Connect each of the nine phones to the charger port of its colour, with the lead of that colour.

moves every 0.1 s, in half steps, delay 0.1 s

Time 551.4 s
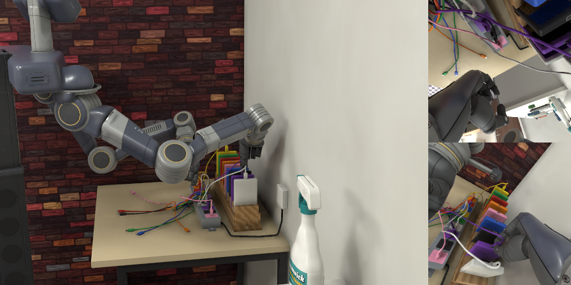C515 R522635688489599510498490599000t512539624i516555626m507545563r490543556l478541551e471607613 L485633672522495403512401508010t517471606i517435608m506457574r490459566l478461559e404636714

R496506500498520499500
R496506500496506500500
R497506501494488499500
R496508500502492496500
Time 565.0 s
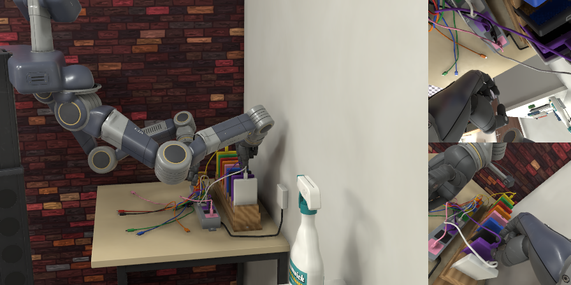C515 R521635688500599516478484596006t515531624i515562626m506544574r490540566l478540559e471608613 L485633672522495403512401508010t517471606i517435608m506457574r490459566l478461559e404635714

Rt500501500
R497500501t500504500i501495500l501500500
R496502500503500499500t500504500
R496502500t500505500i501494500
Rt500504500i500494500
Rt500504500i500495500
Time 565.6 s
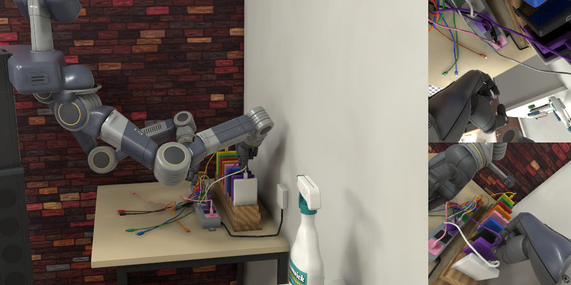C515 R521636688500599517478483596000t515536624i516557626m506544574r490540566l479539559e470608612 L485633672522495403512401508010t517471606i517435608m506457574r490459566l478461559e404635714

Rt500501499i500497499
Rt501508497i502491496m500500499r500500499l500500499
Rt502515494i503485493m500500497r500500497l500500497
Rt502519493i504482492
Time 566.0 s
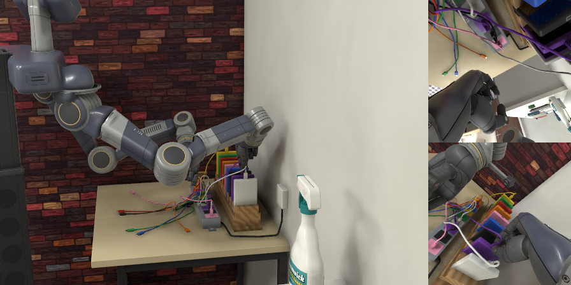C515 R521636688500599517478483596000t515536624i516554626m506544574r490540566l479539559e470608612 L485633672522495403512401508010t517471606i517435608m506457574r490459566l478461559e404635714

Rm500500497r500500497
Rm500500497r500500497l501501498
Ri494483492m500500497l501501498
Rm500500497r500500497l501501498
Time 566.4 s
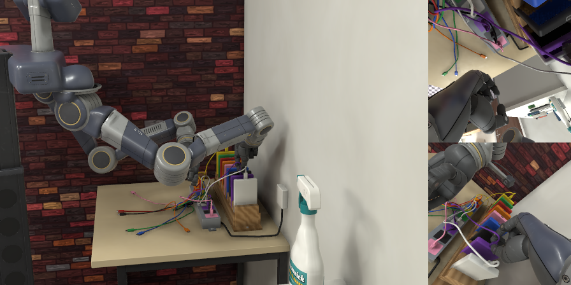C515 R522636688500599517478483596000t519537624i527552625m506544570r490540562l479539556e470608612 L485633672522495403512401508010t517471606i517435608m506457574r490459566l478461559e404635714

Rt499509497i494491496m500500499r500500499
Rt501500500i502498499m500500502r500500501l500499501
Rt502498500i505500500
Rt502497500i505501500
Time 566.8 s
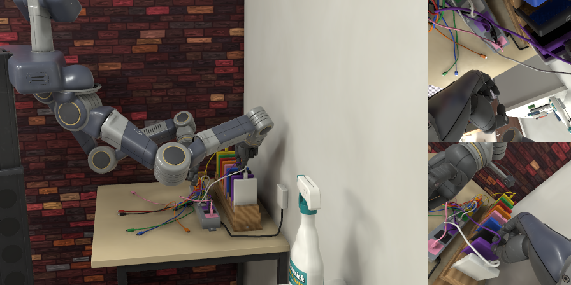C515 R521636688500599517478483596000t517537624i523554626m506544568r491540561l479540554e470608612 L485633672522495403512401508010t517471606i517435608m506457574r490459566l478461559e404635714

Rt501496500i503503500l500500501
Rt500496500i502504500r500500501
Rt498498500i496506500m500500502r500500502l500500502
Rt497499500i491505500m500500503
